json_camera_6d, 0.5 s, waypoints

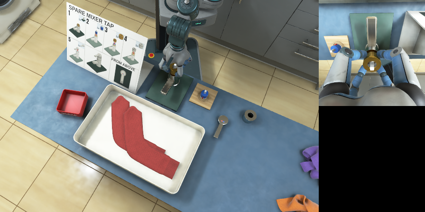R 70 -174 1066, 0 39 92, -29 -88 37, 45, tips 0 -31 157, 32 0 157, 0 32 158, -32 0 157. Base. Camera 1057, 0 -39 -92
{"arm": {"position": [0.070, -0.174, 1.066], "rotation": [-0.957, 0.270, -0.111, -0.292, -0.881, 0.372], "gripper": 0.045, "thumb": [0.000, -0.031, 0.157], "index": [0.032, 0.000, 0.157], "middle": [0.000, 0.032, 0.158], "ring": [-0.032, 0.000, 0.157]}, "base": [0.000, 0.000, 0.000]}

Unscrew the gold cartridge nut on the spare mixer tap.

{"arm": {"position": [0.070, -0.174, 1.066], "rotation": [-0.151, 0.911, -0.384, -0.988, -0.138, 0.061], "gripper": 0.027, "thumb": [0.000, -0.005, 0.143], "index": [-0.009, 0.000, 0.133], "middle": [0.000, -0.010, 0.132], "ring": [0.010, 0.000, 0.132]}, "base": [0.000, 0.000, 0.000]}
